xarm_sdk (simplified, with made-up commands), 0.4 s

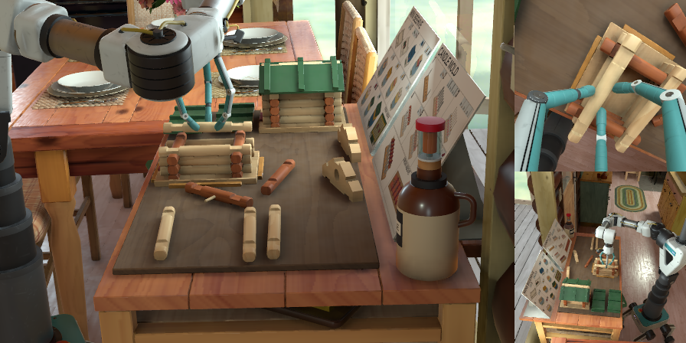R 424 -226 101, 0 0 -100, -43 -90 0, 31, tips 0 -14 201, 21 14 200, -21 14 199. Base. Camera -116 -1828 620, 35 87 -35, 92 -39 -4
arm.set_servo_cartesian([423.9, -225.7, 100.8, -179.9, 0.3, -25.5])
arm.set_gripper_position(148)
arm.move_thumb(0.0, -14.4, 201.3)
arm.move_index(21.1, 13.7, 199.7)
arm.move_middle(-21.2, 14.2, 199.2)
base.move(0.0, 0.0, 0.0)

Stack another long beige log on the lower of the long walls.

arm.set_servo_cartesian([426.7, -224.6, 84.2, -180.0, -0.3, -25.5])
arm.set_gripper_position(76)
arm.move_thumb(0.0, -4.4, 198.4)
arm.move_index(18.8, 5.7, 198.5)
arm.move_middle(-19.9, 6.9, 198.0)
